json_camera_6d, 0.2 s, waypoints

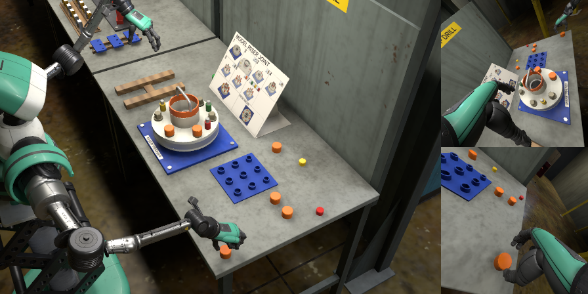R 23 327 1583, 1 72 70, 94 -24 24, 51, tips 15 13 124, 24 80 125, 7 80 125, -10 40 66, -21 39 60. L -305 -403 1860, 0 71 70, -94 -25 25, 96, tips 15 12 123, 23 -106 124, 7 -106 125, -10 -40 66, -22 -39 60. Base. Camera 2220, -1 -72 -70
{"right": {"position": [0.023, 0.327, 1.583], "rotation": [-0.339, -0.652, 0.678, 0.941, -0.242, 0.238], "gripper": 0.051, "thumb": [0.015, 0.013, 0.124], "index": [0.024, 0.080, 0.125], "middle": [0.007, 0.080, 0.125], "ring": [-0.010, 0.040, 0.066], "little": [-0.021, 0.039, 0.060]}, "left": {"position": [-0.305, -0.403, 1.860], "rotation": [-0.349, 0.657, -0.668, -0.937, -0.246, 0.248], "gripper": 0.096, "thumb": [0.015, 0.012, 0.123], "index": [0.023, -0.106, 0.124], "middle": [0.007, -0.106, 0.125], "ring": [-0.010, -0.040, 0.066], "little": [-0.022, -0.039, 0.060]}, "base": [0.000, 0.000, 0.000]}

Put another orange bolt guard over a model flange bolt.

{"right": {"position": [0.019, 0.337, 1.595], "rotation": [-0.339, -0.646, 0.684, 0.941, -0.240, 0.240], "gripper": 0.051, "thumb": [0.015, 0.013, 0.124], "index": [0.024, 0.080, 0.125], "middle": [0.007, 0.079, 0.125], "ring": [-0.010, 0.040, 0.066], "little": [-0.021, 0.039, 0.060]}, "left": {"position": [-0.305, -0.403, 1.860], "rotation": [-0.349, 0.657, -0.668, -0.937, -0.246, 0.248], "gripper": 0.096, "thumb": [0.016, 0.012, 0.123], "index": [0.024, -0.106, 0.124], "middle": [0.007, -0.107, 0.125], "ring": [-0.010, -0.040, 0.066], "little": [-0.021, -0.039, 0.060]}, "base": [0.000, 0.000, 0.000]}
